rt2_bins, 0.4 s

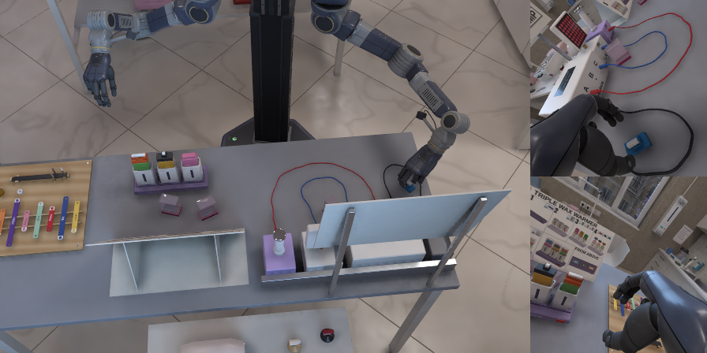R 433 -454 273, 31 13 -94, 95 -4 30, 49, tips 14 15 125, 23 79 125, 7 78 125, -10 40 66, -22 39 60. L 479 528 66, 0 0 -100, -71 70 0, 53, tips 15 -12 124, 24 -81 125, 6 -81 125, -10 -40 66, -22 -39 59. Base. Camera 1499 183 1520, -55 -8 -83, -12 99 -1

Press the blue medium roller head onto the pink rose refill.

0 128 128 128 128 128 128 125 128 128 128 128 128 128 128 128 128 128 128 128 128 128 128 127 129 106 128 128 128 155 128 124 128 128 133 128 128 134 128 128 128 128 128 128 128 128 128 128
